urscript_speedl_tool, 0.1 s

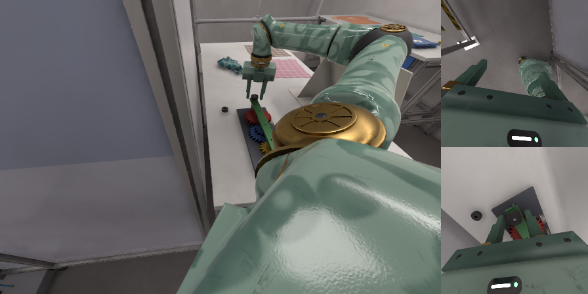R 137 343 585, 1 100 1, 99 -1 -16, 42. L -452 282 -279, 0 100 1, 47 0 88, 110. Base. Head -62 48. Camera 1281, 0 74 67, 100 0 0

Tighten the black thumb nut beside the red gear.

speedl(in_tool([0.000, 0.000, 0.000, 0.00, 0.00, 0.00]), a=5) # right
rq_move(157) # right
speedl(in_tool([0.000, 0.000, 0.000, 0.00, 0.00, 0.00]), a=5) # left
rq_move(0) # left
set_base([0.000, 0.000, 0.00])
set_head([0.00, 0.00])
